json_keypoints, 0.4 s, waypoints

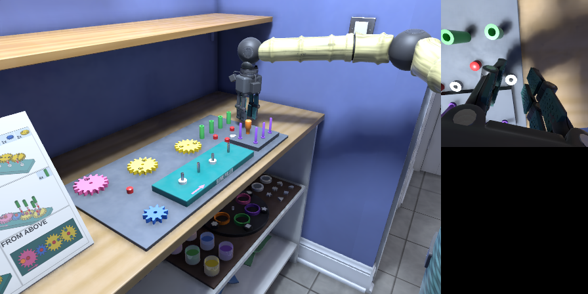R 857 -459 57, 0 1 -100, -32 -95 -1, 37. Base. Camera 215 474 491, 57 -69 -45, -77 -64 0
{"arm": {"points": [856.1, -459.6, 177.0, 865.6, -431.9, 57.2, 847.6, -485.9, 56.8]}, "base": [0.0, 0.0, 0.000]}

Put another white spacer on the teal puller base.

{"arm": {"points": [857.0, -458.7, 175.1, 868.0, -432.2, 55.2, 847.4, -485.2, 55.1]}}
